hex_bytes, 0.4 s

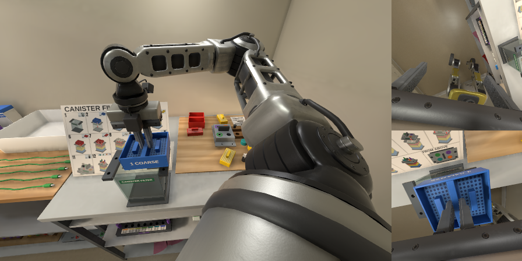R -143 261 275, 0 100 0, 99 0 10, 11. L -365 89 -42, 0 100 0, 59 0 81, 110. Base. Head -54 38. Camera 505, 0 61 79, 100 0 0

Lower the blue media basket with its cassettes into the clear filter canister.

7D47E684A7E581682EEEB800800800800800800000800800800800800
